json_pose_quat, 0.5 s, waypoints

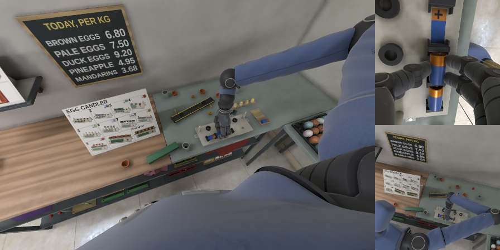R 503 -330 44, -17 -1 -99, -98 -9 17, 18, tips 0 -20 175, 15 20 177, -15 20 177. Base. Head -14 56. Camera 125 -25 796, 54 -13 -83, -25 -97 0
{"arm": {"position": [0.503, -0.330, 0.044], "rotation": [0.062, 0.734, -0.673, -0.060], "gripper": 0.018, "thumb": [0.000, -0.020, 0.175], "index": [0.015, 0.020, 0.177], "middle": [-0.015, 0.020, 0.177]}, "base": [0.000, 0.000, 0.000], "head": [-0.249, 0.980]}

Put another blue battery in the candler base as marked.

{"arm": {"position": [0.503, -0.330, 0.028], "rotation": [0.061, 0.735, -0.673, -0.059], "gripper": 0.003, "thumb": [0.000, 0.006, 0.163], "index": [0.015, -0.001, 0.169], "middle": [-0.015, -0.001, 0.169]}}
